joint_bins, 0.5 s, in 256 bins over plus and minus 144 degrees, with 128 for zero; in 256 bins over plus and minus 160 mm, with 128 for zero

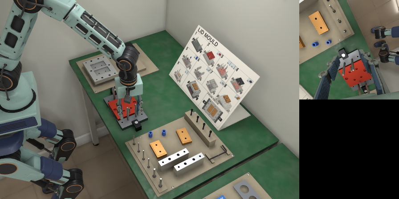R joints 12 26 -16 106 9 50 -119, 456 -192 133, -1 1 -100, -100 5 1, 59. Torso joints 334. Base. Camera 267 -964 1059, 23 64 -73, 95 -32 1

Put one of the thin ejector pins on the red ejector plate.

134 133 128 124 130 127 125 38 128 128 128 128
